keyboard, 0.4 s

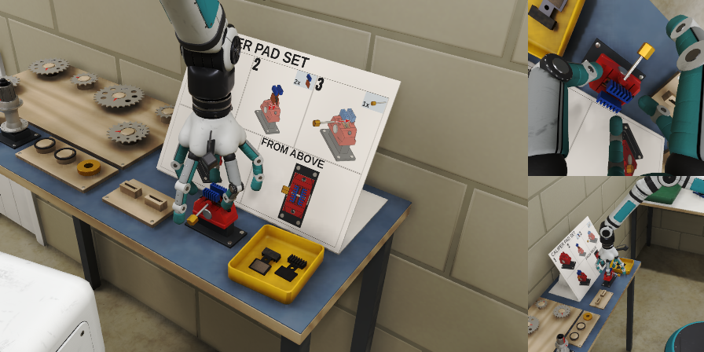R -69 576 787, -1 100 -3, -62 2 79, 63, tips 0 -37 146, 82 -27 147, 21 30 147, -27 37 147, -71 -23 147. Base. Camera 662, 1 57 82, 100 -3 0

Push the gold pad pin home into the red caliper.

> a1 r17 s1 i1 q2 x8 thumb 0 5 0 index 30 -10 -18 middle -3 -5 1 ring 3 -5 0 little -42 -14 -18
